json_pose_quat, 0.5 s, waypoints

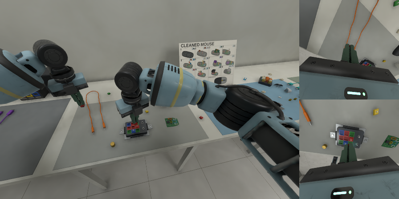R 489 63 84, -1 2 -100, 54 -84 -2, 3. L 550 304 130, 0 0 -100, 54 -84 0, 3. Base. Head 0 43. Camera 215 1 458, 73 0 -68, 0 -100 0
{"right": {"position": [0.489, 0.063, 0.084], "rotation": [0.011, -0.959, -0.284, 0.000], "gripper": 0.003}, "left": {"position": [0.550, 0.304, 0.130], "rotation": [0.002, -0.959, -0.284, -0.001], "gripper": 0.003}, "base": [0.000, 0.000, 0.000], "head": [-0.001, 0.751]}

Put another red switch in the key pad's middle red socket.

{"right": {"position": [0.489, 0.063, 0.083]}, "left": {"position": [0.550, 0.303, 0.130], "gripper": 0.002}, "base": [-0.011, 0.017, 0.014], "head": [-0.001, 0.750]}
